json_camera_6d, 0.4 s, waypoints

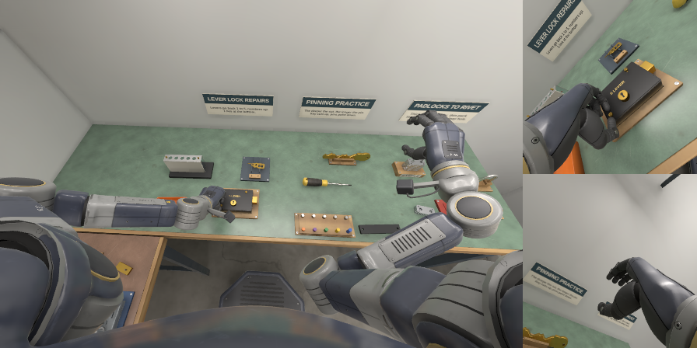R 382 -100 516, 8 -31 95, 7 -95 -31, 50, tips 15 14 124, 21 79 126, 4 79 125, -12 80 122, -28 82 109. L -154 120 758, -1 52 85, -23 83 -51, 7, tips 18 -32 106, 18 -62 107, 7 -44 70, -10 -40 62, -22 -40 55. Base. Head 3 58. Camera 740, 0 -53 -85
{"right": {"position": [0.382, -0.100, 0.516], "rotation": [-0.994, -0.092, 0.059, 0.069, -0.947, -0.314], "gripper": 0.050, "thumb": [0.015, 0.014, 0.124], "index": [0.021, 0.079, 0.126], "middle": [0.004, 0.079, 0.125], "ring": [-0.012, 0.080, 0.122], "little": [-0.028, 0.082, 0.109]}, "left": {"position": [-0.154, 0.120, 0.758], "rotation": [0.974, 0.197, -0.111, -0.226, 0.829, -0.512], "gripper": 0.007, "thumb": [0.018, -0.032, 0.106], "index": [0.018, -0.062, 0.107], "middle": [0.007, -0.044, 0.070], "ring": [-0.010, -0.040, 0.062], "little": [-0.022, -0.040, 0.055]}, "base": [0.000, 0.000, 0.000], "head": [0.055, 1.012]}

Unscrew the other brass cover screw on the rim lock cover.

{"right": {"position": [0.382, -0.100, 0.516], "rotation": [-0.994, -0.092, 0.058, 0.069, -0.947, -0.313], "gripper": 0.050, "thumb": [0.015, 0.014, 0.124], "index": [0.021, 0.080, 0.126], "middle": [0.004, 0.079, 0.125], "ring": [-0.012, 0.080, 0.122], "little": [-0.027, 0.082, 0.109]}, "left": {"position": [-0.151, 0.118, 0.759], "rotation": [0.415, 0.776, -0.474, -0.910, 0.354, -0.217], "gripper": 0.006, "thumb": [0.018, -0.032, 0.106], "index": [0.017, -0.063, 0.108], "middle": [0.007, -0.043, 0.072], "ring": [-0.010, -0.040, 0.064], "little": [-0.022, -0.040, 0.057]}, "base": [0.000, 0.000, 0.000], "head": [0.055, 1.012]}
